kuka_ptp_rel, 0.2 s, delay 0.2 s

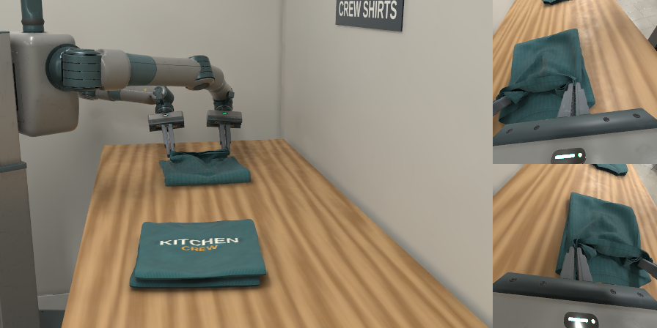R joints 87 2 -120 43 -80 113 -20, 654 -205 45, -46 -56 -69, -82 57 9, 5. L joints 70 24 -86 98 -71 59 115, 490 -93 45, -36 -63 -69, -82 57 -9, 5. Torso joints 688. Base. Camera -817 -1775 564, 68 68 -26, 71 -71 0

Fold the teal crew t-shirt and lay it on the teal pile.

R: PTP_REL {A1 -0.45, A2 -0.71, A3 0.01, A4 -1.30, A5 -0.24, A6 -0.49, A7 -0.45}
R: GRIP(0.0)
L: PTP_REL {A1 -0.29, A2 0.37, A3 0.05, A4 -0.34, A5 0.14, A6 0.21, A7 -0.79}
L: GRIP(0.0)
